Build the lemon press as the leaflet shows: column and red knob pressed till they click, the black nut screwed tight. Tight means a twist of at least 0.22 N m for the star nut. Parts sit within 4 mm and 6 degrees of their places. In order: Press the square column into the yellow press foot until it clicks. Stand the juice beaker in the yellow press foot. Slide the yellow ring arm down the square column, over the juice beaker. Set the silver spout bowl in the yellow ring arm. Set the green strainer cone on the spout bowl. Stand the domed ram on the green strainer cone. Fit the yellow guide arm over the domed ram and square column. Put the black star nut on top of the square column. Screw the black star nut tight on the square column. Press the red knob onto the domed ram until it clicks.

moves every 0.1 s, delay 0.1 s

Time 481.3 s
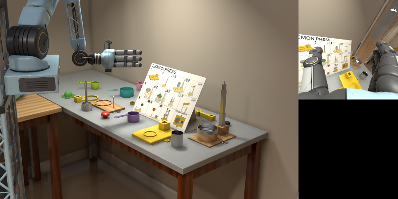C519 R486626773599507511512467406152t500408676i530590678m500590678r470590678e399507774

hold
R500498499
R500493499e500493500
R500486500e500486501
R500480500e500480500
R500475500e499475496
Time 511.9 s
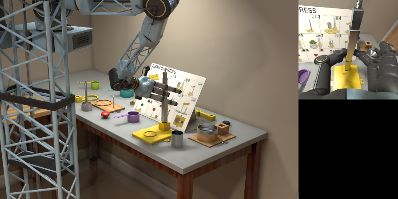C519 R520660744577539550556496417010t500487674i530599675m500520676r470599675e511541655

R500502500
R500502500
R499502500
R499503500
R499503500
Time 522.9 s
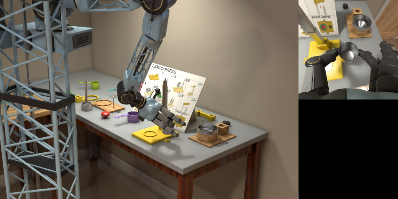C519 R519685716566565538552497415049t500462676i530597675m500535678r470597675e510536654

R468504524500494500500
R472509521500495500500i500499500r500499500
R477512518500496500500
R484513512
R491512507501498500500
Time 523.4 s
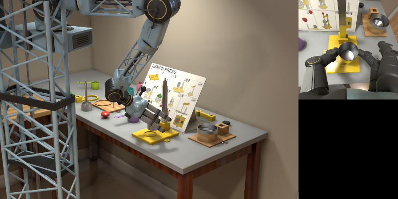C519 R504688727563565543559496420049t500462676i530595676m500535678r470595676e513548658

R496508503
hold
hold
hold
hold
hold
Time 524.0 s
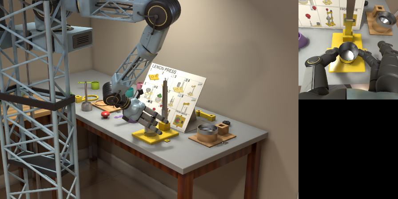C519 R502691729562564545560497420049t500462676i530595676m500535678r470595676e513551658

hold
R500501500
R500502499
R500504499
R500505500
R500505501
R500503500
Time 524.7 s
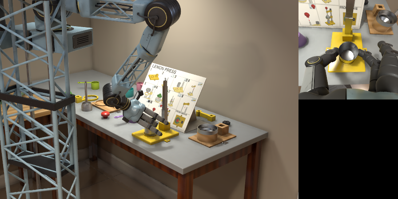C519 R502692728562564545560497420049t500462676i530595676m500535678r470595676e513552658

R500502500
R500502500
R500503500
R500503500
R500503500
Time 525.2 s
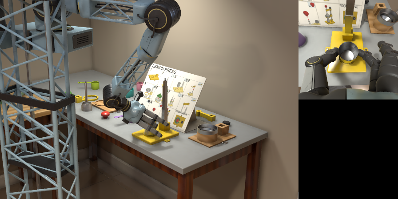C519 R502694728562564545560497420049t500462676i530595676m500535678r470595676e513554659

R500502500
R500502500
R500503500
R500500500
hold
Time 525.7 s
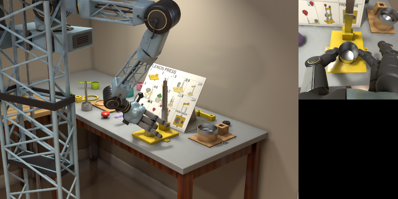C519 R503695728562564545560497420049t500462676i530595676m500535678r470595676e513555658

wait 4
R499499500t500512497m500482495
Rt500505499m500493499
Rt500499500m500500501
Rm500501500
Rt500499500
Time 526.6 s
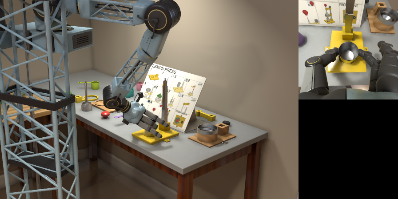C519 R502695728562564545560497420053t500461676i530595676m500537678r470595676e513554659

Rt500499500m500500499
Rt500497500m500502500
Rt500493500i500509496m500506500r500509496
Rt500490500i500517491m500510500r500517491
Ri500517491r500517491
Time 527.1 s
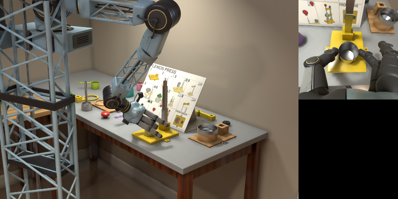C519 R502695728562564545560497420063t500456676i530602673m500542678r470602673e513554659

Ri500516489r500516489
Ri500514489r500514489
R498497499i500512491r500512491
R493491495
R488485492t500503500i500504496m500497500r500504496
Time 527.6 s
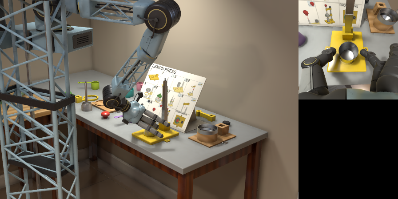C519 R502694728562565545560497420074t500451676i530622659m500547678r470622659e513554658

R482478491500499500500t500505500m500495500
R479476495500498500500i500501499r500501499
R477477504500496500500t500505500m500495500
R479481517500494500500t500501500m500499500
R481487530500491500500t500510499i500497503m500485498r500497503
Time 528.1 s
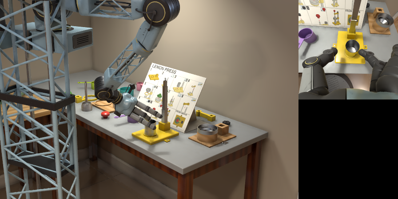C519 R491682727560565547564497423064t500455676i530625656m500542678r470625656e511547655

R483492542501489500500t500501500i500500501m500499500r500500501
R486496550500488500500t500506499i500499501m500492499r500499501
R489499554500487500500t500499500i500501499m500504501r500501499
R491501556500487500500
R493501556500487501500i500503497m500504501r500503497
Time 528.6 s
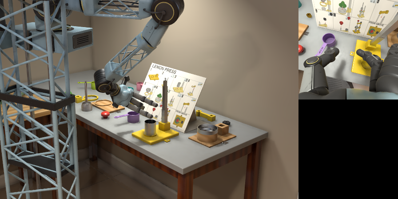C519 R484680752549565558578497438053t500460675i530622659m500536678r470622659e518548673

R495501556499487501500
R497499556498487501500
R496496556497487502500
R496490555495486502500
R495484553493485502500
